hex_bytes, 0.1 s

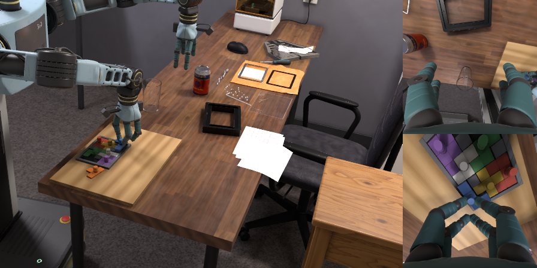R -161 856 1379, 0 100 0, -61 0 79, 7, tips 18 -10 131, 19 14 131, -19 6 130, -19 -6 130. L 5 669 1643, 0 100 0, -17 0 -99, 112, tips 19 66 131, 19 -66 131, -19 -66 131, -19 66 131. Base. Camera 1659, 5 51 86, 100 -9 0

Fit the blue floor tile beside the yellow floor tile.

7FF800804800800800FFF800800800800800800800800800800800800800800800800800800000800800800800800800800800800800800800800800800
